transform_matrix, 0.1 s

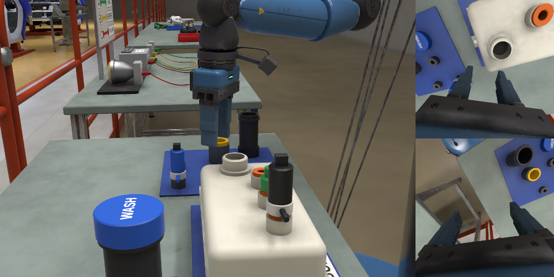R 460 39 254, 0 0 -100, 0 100 0, 94. L 387 503 157, 4 0 -100, 20 98 0, 46. Base. Camera 219 1256 400, 22 -92 -31, -97 -23 -2
right matrix: -1.000 0.000 0.000 0.460 0.000 1.000 -0.001 0.039 0.000 -0.001 -1.000 0.254; gripper: 0.094
left matrix: -0.978 0.203 0.037 0.387 0.203 0.979 -0.004 0.503 -0.037 0.004 -0.999 0.157; gripper: 0.046
base: 0.000 0.000 0.000

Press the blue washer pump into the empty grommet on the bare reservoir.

right matrix: -1.000 0.000 0.000 0.459 0.000 1.000 0.000 0.039 0.000 0.000 -1.000 0.254
left matrix: -0.960 0.279 0.025 0.423 0.279 0.960 -0.012 0.466 -0.028 -0.004 -1.000 0.150
